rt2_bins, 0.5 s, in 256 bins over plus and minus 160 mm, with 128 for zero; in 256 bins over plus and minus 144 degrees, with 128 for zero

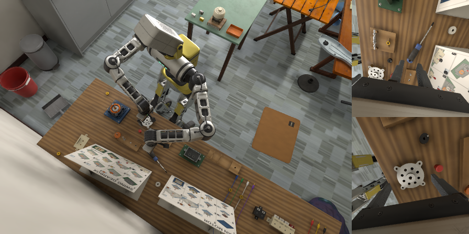R 356 94 65, 0 0 -100, 98 20 0, 105. L 464 295 163, 0 0 -100, 97 25 0, 33. Base. Camera 600 582 1394, -27 -25 -93, -72 69 3

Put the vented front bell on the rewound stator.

0 129 128 96 128 128 128 12 128 128 128 128 128 128 179 128 128 128
